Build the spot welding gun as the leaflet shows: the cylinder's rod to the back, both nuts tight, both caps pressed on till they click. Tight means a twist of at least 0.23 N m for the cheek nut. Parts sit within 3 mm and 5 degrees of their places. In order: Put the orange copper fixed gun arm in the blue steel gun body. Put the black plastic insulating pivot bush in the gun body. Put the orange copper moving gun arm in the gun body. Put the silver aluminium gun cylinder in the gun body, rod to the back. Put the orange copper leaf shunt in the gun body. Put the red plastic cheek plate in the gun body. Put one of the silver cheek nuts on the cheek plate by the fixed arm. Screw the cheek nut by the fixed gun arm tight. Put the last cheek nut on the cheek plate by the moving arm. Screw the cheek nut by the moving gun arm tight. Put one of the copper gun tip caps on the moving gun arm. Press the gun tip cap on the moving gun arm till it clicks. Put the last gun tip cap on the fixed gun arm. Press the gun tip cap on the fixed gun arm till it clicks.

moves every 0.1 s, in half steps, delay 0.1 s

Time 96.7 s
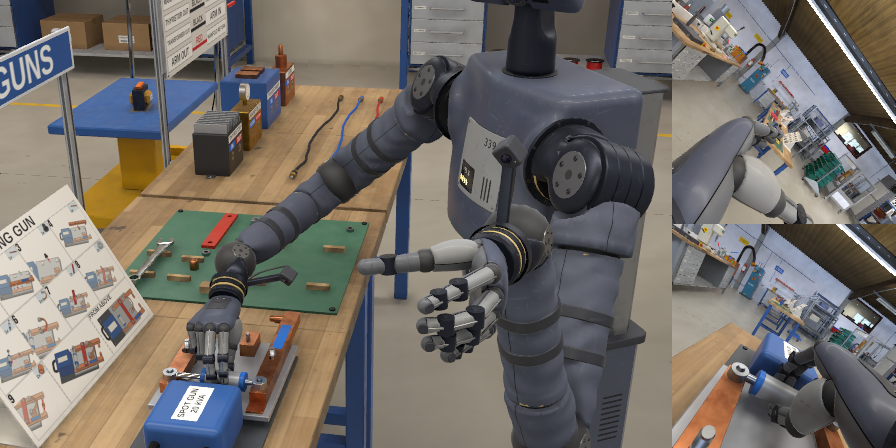C524 R453699555500585448481449416025t515526624i524565625m507566625r490542556l478542551e499656664 L514588424409496459459511591096t515512623i521394624m504394625r487393622l472396602e566671479

Rt500498500i500502500m500502500
Rt500497500i500503500m501503500
Rt500496500i500504500m500504500
Rt500492500i499508500m500508500r500500503l500499502
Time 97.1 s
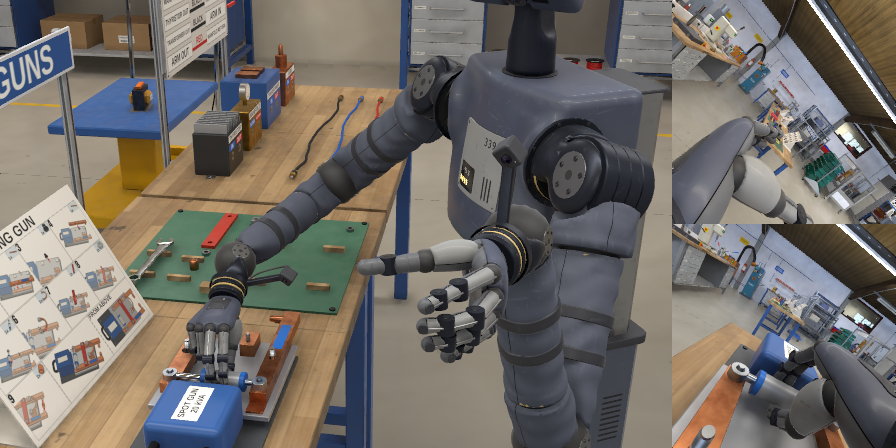C524 R453699555500585448481449416030t515523624i525568625m507569625r490542556l478542551e499656664 L514588424409496459459511591096t515512623i521394624m504394625r487393622l472396602e566671479

Rt500494500m499506500r500499504l500498505
Rt500497500r500500505l500499504
Rr500500504
R500498500r500500504l500500502
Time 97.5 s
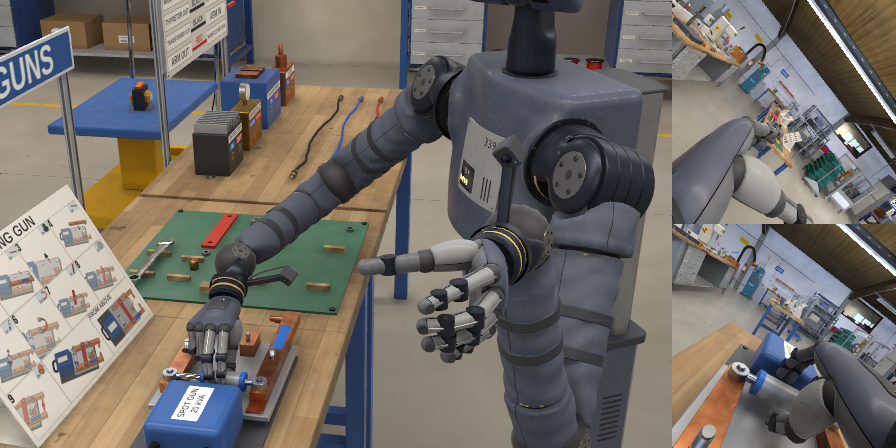C524 R453699555500585448481449416043t515518624i524575626m506575625r490542561l478540556e499656664 L514588424409496459459511591096t515512623i521394624m504394625r487393622l472396602e566671479

R500494502r500500502
R499488504r500500502
R500480508l500500502
R501470512
